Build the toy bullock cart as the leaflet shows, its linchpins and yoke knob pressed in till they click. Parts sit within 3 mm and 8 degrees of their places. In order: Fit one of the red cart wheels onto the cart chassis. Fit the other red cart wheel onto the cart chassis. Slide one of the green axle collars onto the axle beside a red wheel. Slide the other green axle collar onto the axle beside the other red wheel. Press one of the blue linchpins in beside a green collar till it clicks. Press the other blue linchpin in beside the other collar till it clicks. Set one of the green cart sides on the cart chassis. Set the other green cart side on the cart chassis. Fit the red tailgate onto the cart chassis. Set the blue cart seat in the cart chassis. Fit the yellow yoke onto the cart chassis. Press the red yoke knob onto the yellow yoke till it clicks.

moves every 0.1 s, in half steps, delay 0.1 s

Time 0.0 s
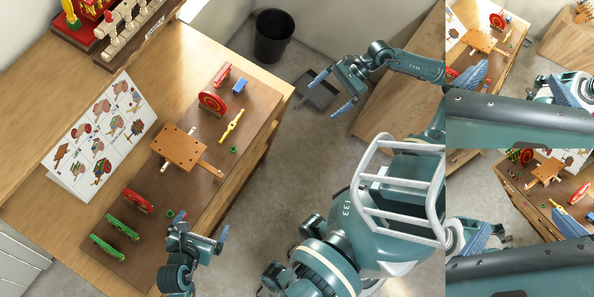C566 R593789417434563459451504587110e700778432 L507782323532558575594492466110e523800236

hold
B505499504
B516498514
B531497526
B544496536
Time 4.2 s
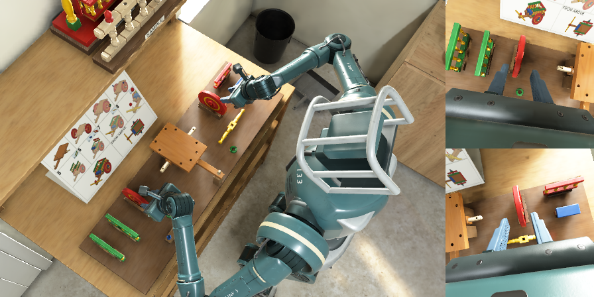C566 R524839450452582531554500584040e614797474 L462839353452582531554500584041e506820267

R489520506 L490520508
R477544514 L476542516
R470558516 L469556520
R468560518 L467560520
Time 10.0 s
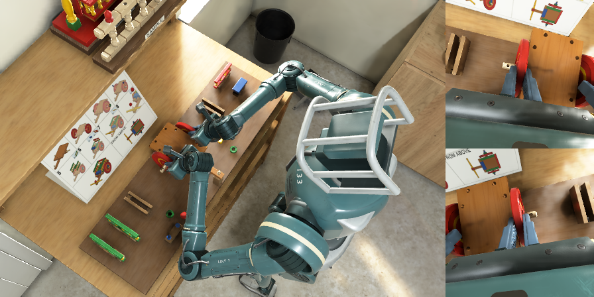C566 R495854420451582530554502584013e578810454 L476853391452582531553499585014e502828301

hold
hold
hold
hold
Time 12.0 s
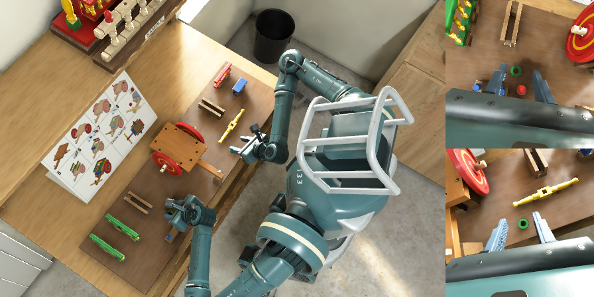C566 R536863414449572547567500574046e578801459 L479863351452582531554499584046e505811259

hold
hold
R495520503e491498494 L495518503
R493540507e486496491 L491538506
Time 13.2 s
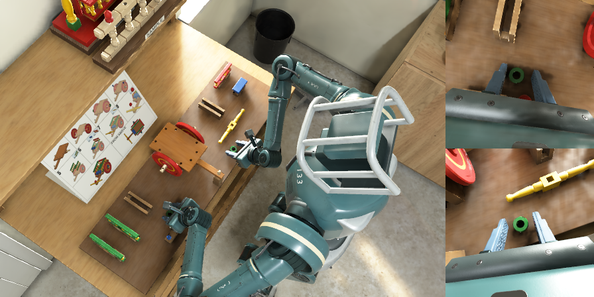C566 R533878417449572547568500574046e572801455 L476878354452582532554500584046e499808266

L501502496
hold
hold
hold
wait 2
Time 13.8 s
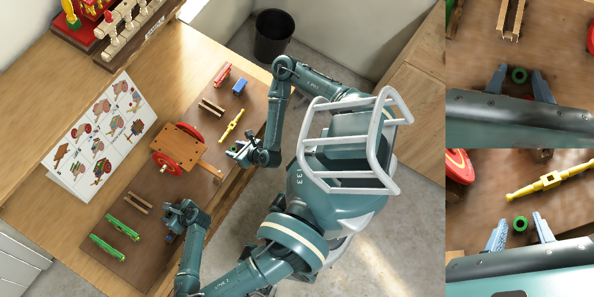C566 R533878416449572547568500574046e572801455 L476878353452582531554500584046e496805267

hold
R500500500500500500460 L500500500500500500460
R500500500500500500460 L500500500500500500460
R500500500500500500460 L500500500500500500460
R500500500500500500467
hold
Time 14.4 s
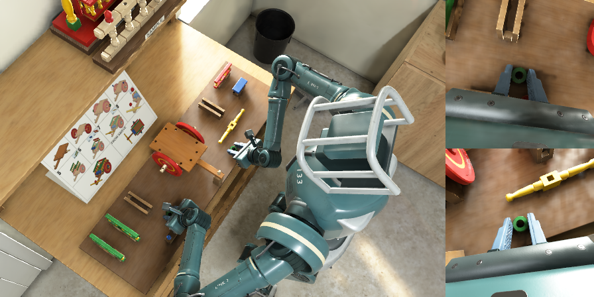C566 R533878416449572547568500574027e572801455 L476878353452582531554500584027e496805267

hold
R500492500494502501500 L502496500501496494500
R498478500483508503500 L504484501505490485500
R496470501475512503500 L504478503509484475500
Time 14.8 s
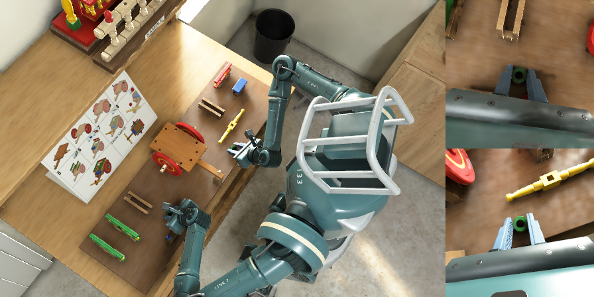C566 R533878416449573546568502573026e572800455 L476878353453583530553499585027e496804267

R493470503471512504500 L503478507510482471500
R491472506468512506500 L500480510510480471500
R486474509468512506500e542472535 L502482513508480471500
R482478511466514505500e541472531 L501484515508480469500
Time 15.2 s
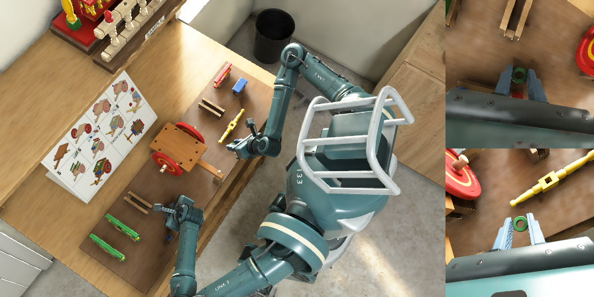C566 R532871417450580534574519564026e580795463 L477873354466589531539483590027e495801266

R479480512466514505500 L499484516510480469500
R478484516469512504500 L496488518510480471500
R476488518468512506500 L496490520510480471500
R474490517468512506500 L496494520510480469500
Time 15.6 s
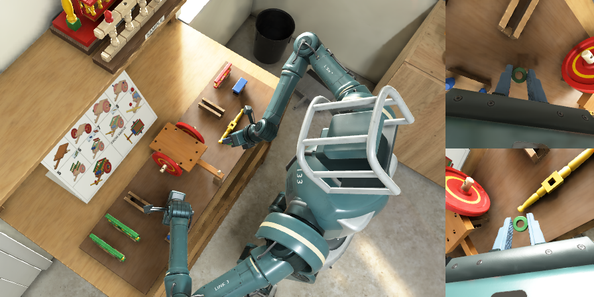C566 R528867420450585519579536550026e590790469 L477870358482592534519469593027e494799267

R474492519468514506500 L494494519510480469500
R474494519468514506500 L492496521508480471500
R476496520466512505500e529492510 L492496521508482471500
R474496519466512505500 L492496521510480471500
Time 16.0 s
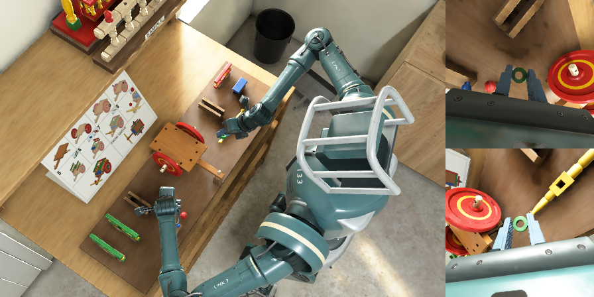C566 R522865424447585503581549530026e598789473 L475868362498592540497460592027e493800270

R474494519469512504500 L492496521510480471500
R474496517469512504500 L492498521510480471500
R474498519468514506500 L490498520510480469500
R472498517468514506500 L492498521510480469500
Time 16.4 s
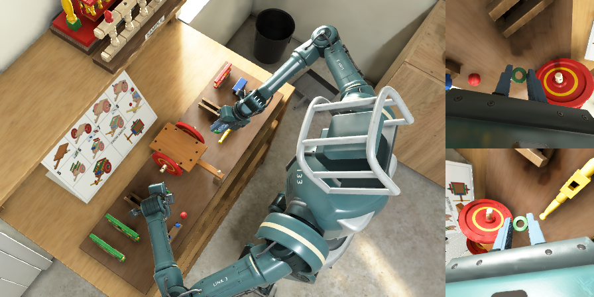C566 R516864428444582487581557509026e603788474 L473867367512587547474457586027e492802273

R472498517468514506500e498494500 L492496521510480471500
R472498517469512504500e494486501 L489496522508480471500
R470498516469512504500 L489498522508480471500
R469500514466514505500 L490498520510480471500
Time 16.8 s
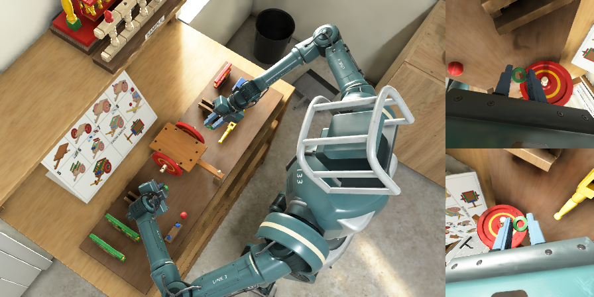C566 R509863432439575473579560486026e603787474 L471866372523579556451459577027e492805276

R467502512466514505500 L490496520510480471500
R470506506468514506500 L489496522510480469500
R472510496470512506500 L489498522510480469500
R481510494477508503500 L487498522510480471500
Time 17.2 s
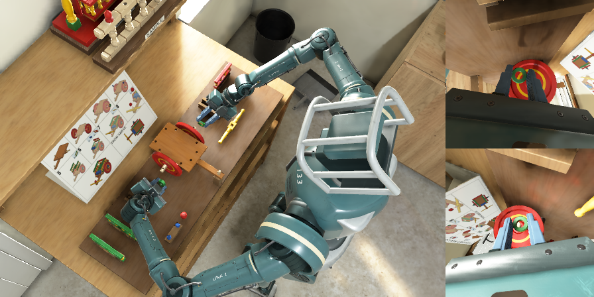C566 R502864434433564463574556463026e602792473 L469866377531568566432468565027e493810280

R493504496489504502500 L488498520508480473500
R498500498 L491496516506486479500
L494498507504494491500
L500500502
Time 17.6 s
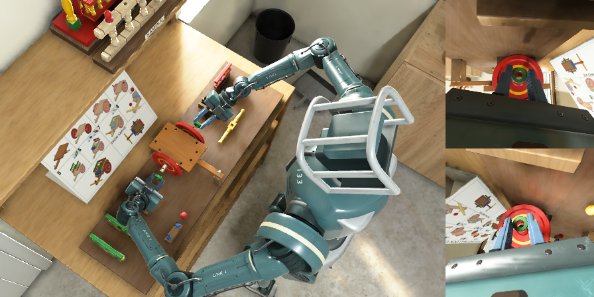C566 R500865434430559459571554454026e604800471 L466865381534557575418479554027e493813284

hold
hold
L502500502
R496498497 L503496505500500498500
R495498495498500500500 L504494509
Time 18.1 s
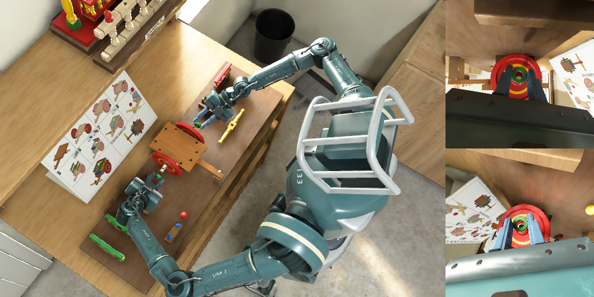C566 R500865433430559459571554455026e604800471 L466865382534556575418479553027e493814284

R497498495 L504494509
R497498495 L504496509502500500500
R495498493 L504496509
R494500491 L506498511
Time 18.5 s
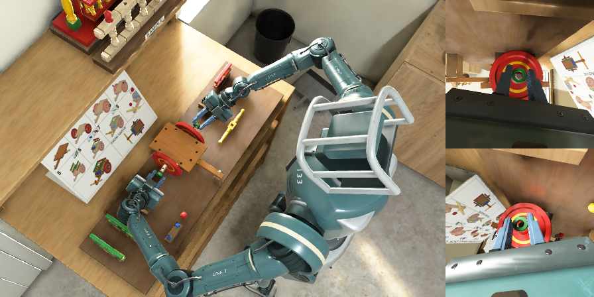C566 R499864432430558459571553454026e603800471 L467864383535555576418479553027e493814285

R494500491 L506500511
R493500493 L506500509
R494500491 L506500509
R494500491 L508500510
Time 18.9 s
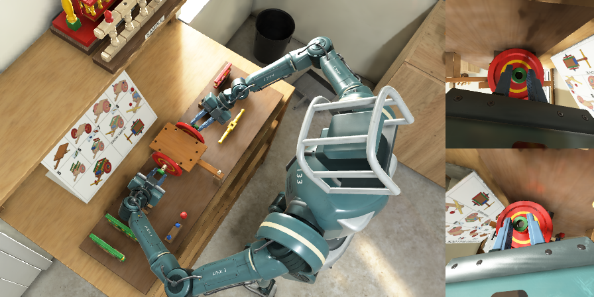C566 R497864430430558459571553454026e601799471 L469863386535555576418479553027e493814286

R494500491 L506500509
R494500491 L508498510
R496500491 L509498514
R495500493 L509500514
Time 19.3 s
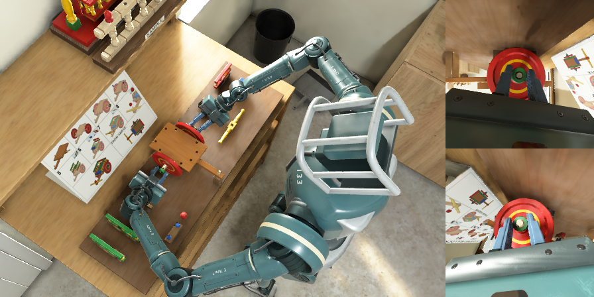C566 R496864428430558459571553454026e598798470 L469863387534555576417479552027e493814286

R494500491 L506500509
R492500488 L506500509
R494500491 L506500509
R495500493 L504500509
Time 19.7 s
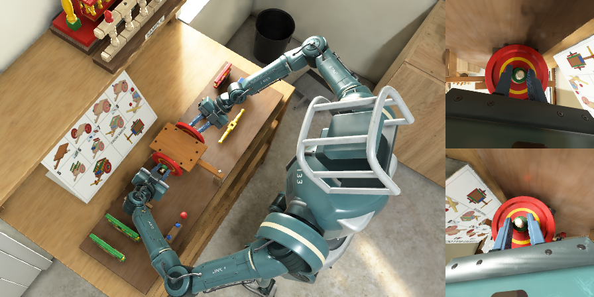C566 R495864426430558459571553454026e596797470 L471863390535555576418479553027e493814288

R497500495 L503500505
hold
hold
R497500495500500502516 L504500503500500498515
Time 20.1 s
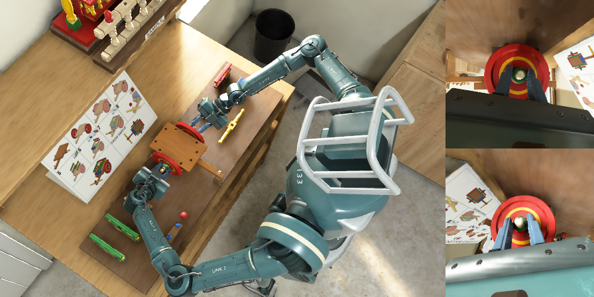C566 R494865426430559459571553454026e595796470 L472863391534555576418479553027e493814288

hold
R500500498
hold
R504496503 L498496498500502502500
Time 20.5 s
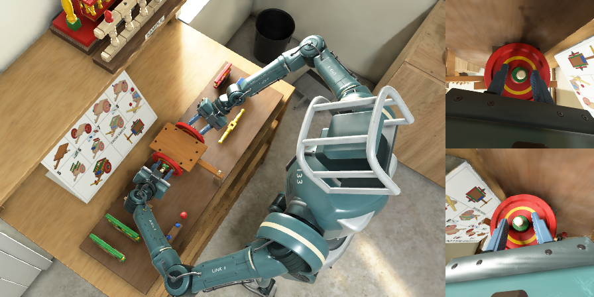C566 R494864425430558459571553454042e594796470 L472863391535555576417480553042e493815289

R515482507502498500500 L493486484500506508500
R527466508505492503500 L489478471499510514500
R531462498510484510500 L491480462496514520500
R529466488516478513500 L494486460495520525500
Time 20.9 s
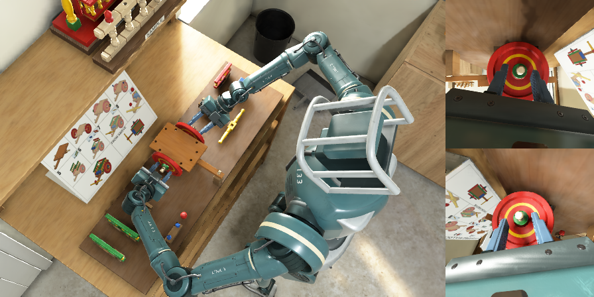C566 R497861426430558458571555457042e598793472 L471861388535557574421475556042e492812286

R527472479520474514500 L494492458496522530500
R524472474519474516500 L497494456496524530500
R522474470519474516500 L497496456496524528500
R521476467519474516500 L498496459496522528500
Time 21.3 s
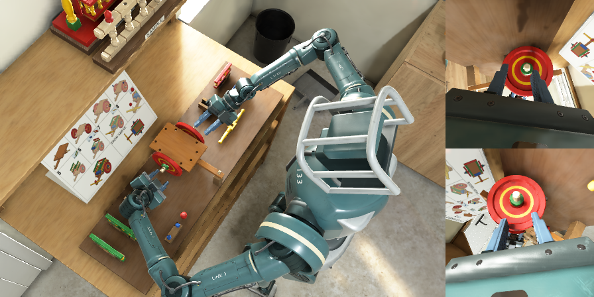C566 R503854422432556454570568478042e604791474 L470858378533567567438462569042e492807280

R517480465519474516500 L498498459496522528500
R514482460517474516500 L497496456496522530500
R511484457517474516500 L497496456496522530500
R507488456519474516500 L499498457496522528500
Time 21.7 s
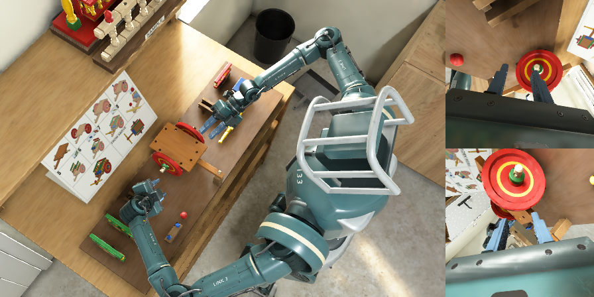C566 R507849414434555448563577502042e605790474 L470858369527576559460453579042e493803273

R503490456519474516500 L498498459494522527500
R499494455519474516500 L498498459494522529500
R497498456520474514500 L496498458496522530500
R493500456520474514500 L497498456496522528500
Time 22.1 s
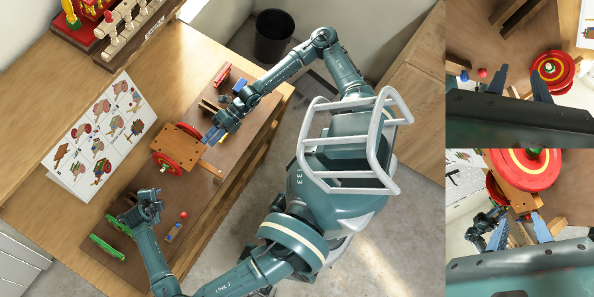C566 R508847405438555444550583526042e601789473 L469857360519583552485450585042e494799266

R491500455517476516500 L499498457496522528500
R490502457517476516500e460496486 L498498459496522528500
R490504459519474516500 L498498459496522528500
R488504459519474516500 L496498458496522530500
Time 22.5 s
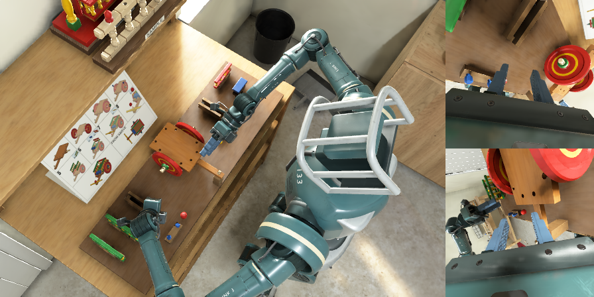C566 R506847395443556440533582546042e593789471 L469857350508587548511452587042e498794259

R488508457519474516500 L496496458496522530500
R488508459519474516500 L498496459494522527500
R488506459520476514500 L498496459496522528500
R486506458520476514500 L496496460496522528500
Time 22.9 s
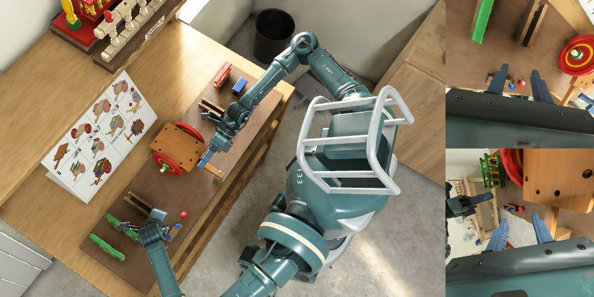C566 R504848386448559438512577562042e584789467 L468856341496590544535460585042e502789251

R486506460519474516500 L496496460496522530500
R486508460519474516500 L498496459496522530500
R486508460519474516500 L498496459496522528500
R486506460519474516500e461490472 L498496461496522528500
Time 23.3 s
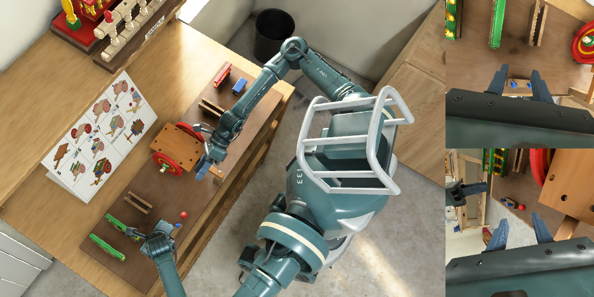C566 R501850376453562437490567574042e575789461 L467855332483588543557473578042e508783244

R486508460519476516500e461490470 L496496460496522530500
R486510460519476516500e464494468 L498494461496522528500
R485508462519474516500e466498467 L497494463497520526500
R485508462520474514500e466496465 L497496467497518524500
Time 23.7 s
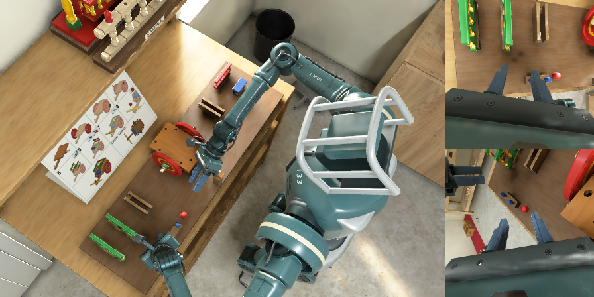C566 R498852367457566438467553578042e567788454 L467854323471585545574490567042e515776239

R486508460518476514500e467496463 L500498482497510514500
R486508460517476516500e467496461
R483510462519474516500 L500500500500500500500
R483510462519474516500
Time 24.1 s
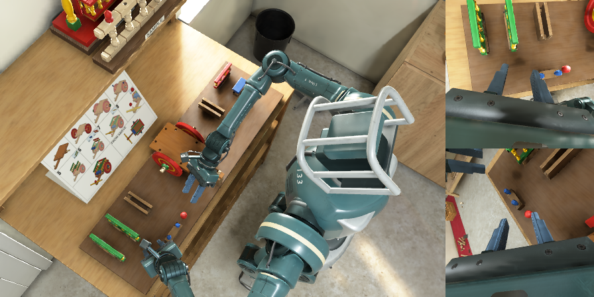C566 R494854359462570439447537576042e559787446 L466854319465582546579500561042e518772237

R485508462519474516500
R485508462519476516500
R483510464519476516500
R483510464519474516500
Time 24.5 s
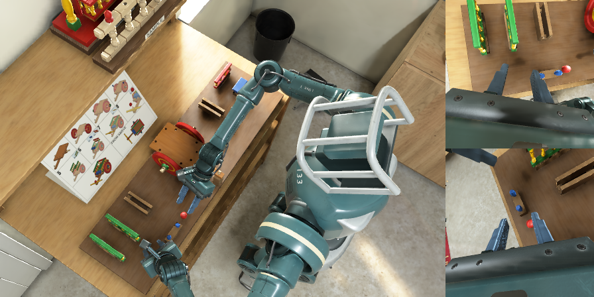C566 R491856350464574443429518568042e553787436 L466854319465582546579500561042e518772237

R485508464518476514500
R488506469516480511500
R493504482509488508500
hold
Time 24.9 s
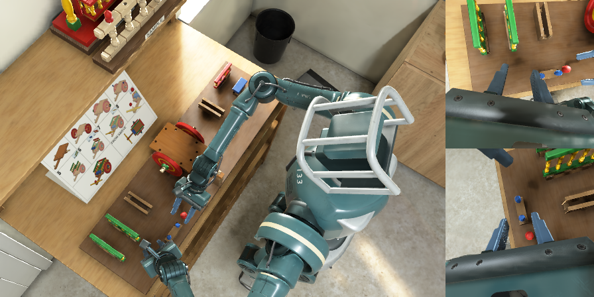C566 R488858343466578447417501555042e549787427 L466854319465582546579500561042e518772237

hold
hold
R499518496500502500492
R495538493
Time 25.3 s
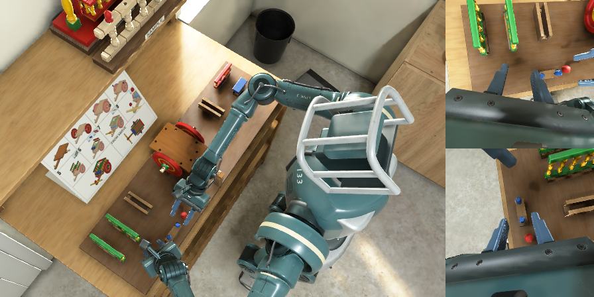C566 R487858342466578447416500554042e548787426 L466854319465582546579500561042e518772237

R494550491
R492552490
R494546491
R497534495
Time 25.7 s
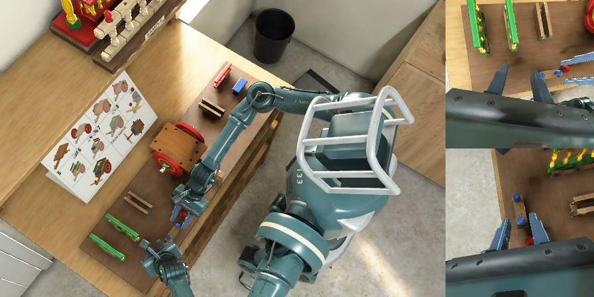C566 R486868340466578447416500554034e548794422 L466854319465582546579500561042e518772237

R498518498
hold
hold
hold
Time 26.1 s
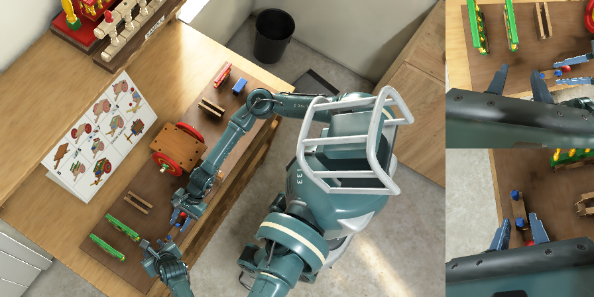C566 R485873339466578447416500554034e549798420 L466854319465582546579500561042e518772237

R500498500500500500466 L500500500500500500492
hold
hold
hold
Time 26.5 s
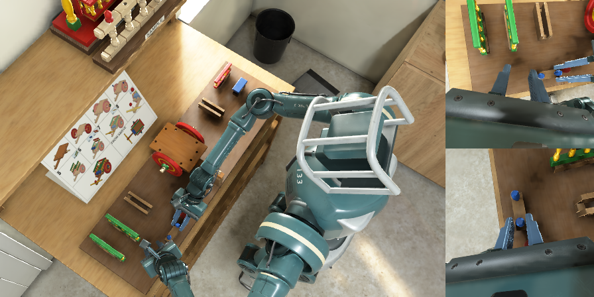C566 R485872339466578447416500554018e549798420 L466854319465582546579500561034e518772237

hold
hold
R500486502 L509502506498508500500
R500462502 L525508517496520499500
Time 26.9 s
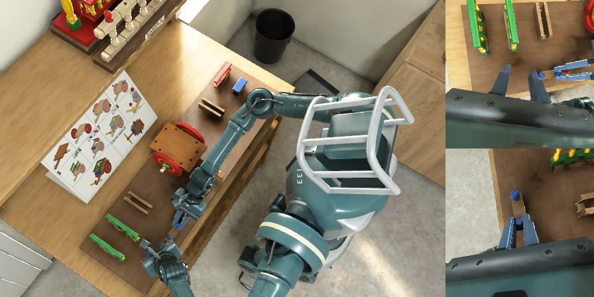C566 R486872339466578447416500554014e549798420 L466854319465582546580500560034e518772237

R504442519 L538512526495528497500
R513436547 L543512529495532497500
R520440573e518448573 L541512529495532497500
R523450586 L538512526495530497500
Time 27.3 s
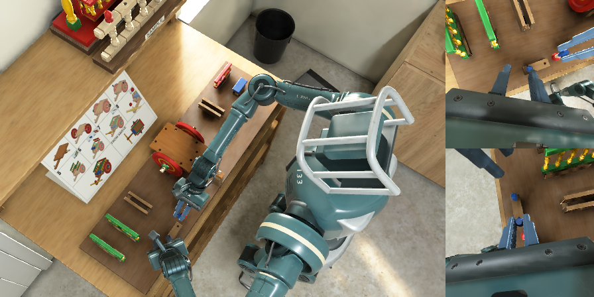C566 R487860346465578447416499555014e549789427 L474856324477584549591500542034e516774238

R524458593 L527508520496522497500
R525464597 L513502509
R527468599
R525468599
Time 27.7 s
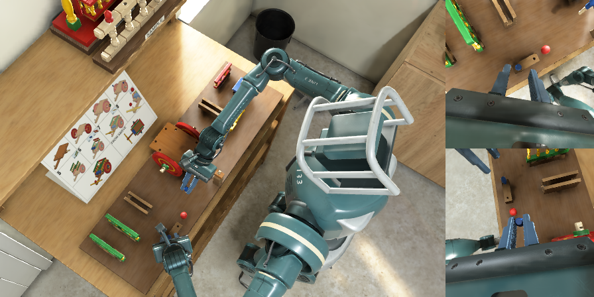C566 R493850367465577447416499554014e558781445 L479858328485586549596500530034e515777239

R525470599
R525474599
R524476601
R524478601
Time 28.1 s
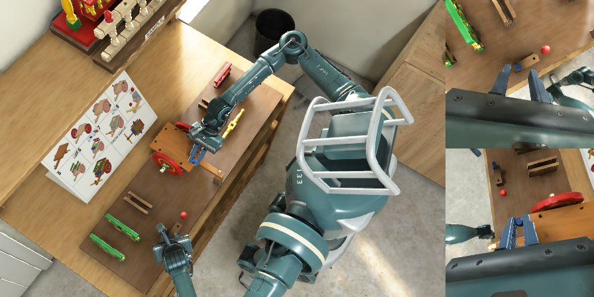C566 R498844390465577447416499554014e573780460 L479858327485586549595500530034e515777239

R524482601e562496537
R522484602500500498500
R516492601
R509506598
